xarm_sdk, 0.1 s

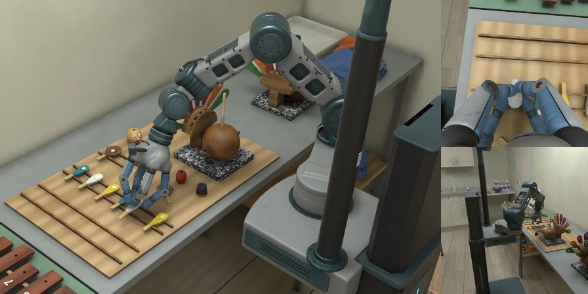R 438 256 69, 2 50 -87, 76 -57 -31, 18, tips 0 -6 156, 13 0 159, 0 31 157, -28 0 157. Base. Camera -515 1151 1114, 51 -66 -56, -76 -64 6
arm.set_servo_cartesian([438.5, 256.1, 69.2, -160.2, -22.9, 45.0])
arm.set_gripper_position(95)
arm.move_thumb(0.0, -6.2, 155.9)
arm.move_index(13.3, 0.0, 158.5)
arm.move_middle(0.0, 30.7, 157.2)
arm.move_ring(-28.4, 0.0, 156.5)
base.move(0.0, 0.0, 0.0)

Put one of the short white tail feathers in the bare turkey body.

arm.set_servo_cartesian([440.4, 247.0, 99.7, -172.4, -24.8, 57.0])
arm.set_gripper_position(15)
arm.move_thumb(0.0, -4.7, 155.0)
arm.move_index(7.4, 0.0, 155.9)
arm.move_middle(0.0, 28.1, 156.4)
arm.move_ring(-26.1, 0.0, 156.4)
